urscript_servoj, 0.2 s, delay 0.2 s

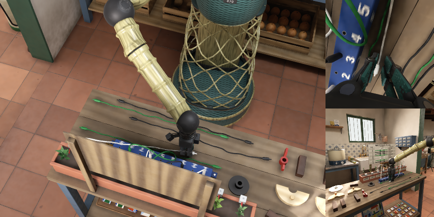R joints 102 25 55 83 107 60 143, 846 -88 825, 1 4 -100, -100 3 -1, 20. Torso joints 643. Base. Camera 1556 -59 2308, -51 -10 -85, -18 98 0
servoj([1.7814, 0.4285, 0.9550, 1.4560, 1.8748, 1.0466, 2.4913])
rq_move(210)
set_torso([0.643])
set_base([0.000, 0.000, 0.0000])

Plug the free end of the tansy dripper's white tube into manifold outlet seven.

servoj([1.7723, 0.4240, 0.9529, 1.4486, 1.8727, 1.0408, 2.4896])
set_base([0.000, 0.000, 0.0001])
